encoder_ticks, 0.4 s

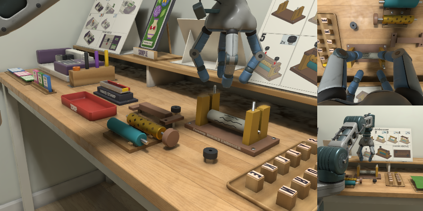R joints 60 -38 49 43 -33 89 -31, 616 -289 145, -1 1 -100, 75 66 0, 64, tips 0 -42 157, 41 0 157, 0 41 157, -41 0 157. Torso joints 521. Base. Camera 87 -639 280, 65 69 -32, 73 -69 1
2729,1619,2602,2537,1677,3060,1693,64,0,-42,157,41,0,157,0,41,157,-41,0,157,521,0,0,2048

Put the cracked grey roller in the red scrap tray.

2809,1529,2806,2315,1641,3072,1739,64,0,-42,157,42,0,157,0,41,157,-41,0,157,521,0,0,2048
